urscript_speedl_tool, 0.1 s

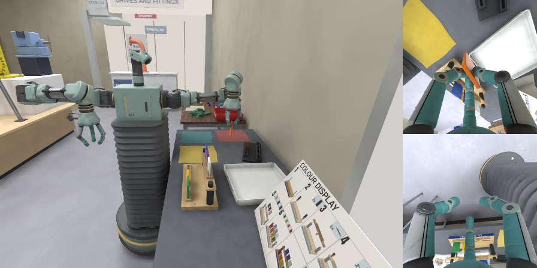R -514 387 862, 1 100 0, 56 0 83, 44, tips 0 -30 146, 26 15 147, -26 15 146. L 169 347 1027, 1 100 0, 100 -1 -6, 5, tips 0 14 146, 7 -5 144, -7 -5 144. Base. Camera 617, 1 37 93, 100 -1 0

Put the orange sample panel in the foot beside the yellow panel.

speedl(in_tool([0.000, 0.000, 0.000, 0.00, 0.00, 0.00]), a=5) # right
rq_move(176) # right
set_thumb([0.000, 0.000, 0.000]) # right
set_index([0.000, 0.000, 0.000]) # right
set_middle([0.000, 0.000, 0.000]) # right
speedl(in_tool([-0.024, -0.023, -0.006, -0.01, -0.03, -0.01]), a=5) # left
rq_move(255) # left
set_thumb([0.000, 0.000, 0.000]) # left
set_index([0.000, 0.000, 0.000]) # left
set_middle([0.000, 0.000, 0.000]) # left
set_base([0.000, 0.000, 0.00])
